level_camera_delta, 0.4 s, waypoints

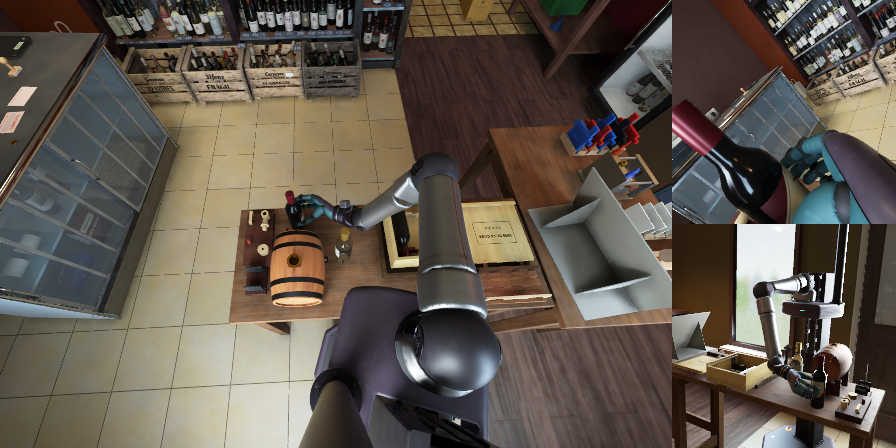R -137 850 453, -92 22 -32, -33 0 94, 71, tips 15 4 125, 21 90 126, 4 88 125, -12 88 121, -28 90 109. Base. Camera 940, 0 90 43, 100 0 0

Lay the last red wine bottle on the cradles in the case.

R496504499500500500492t500503500i500497500m500499500r500500500l500500500 B500500500
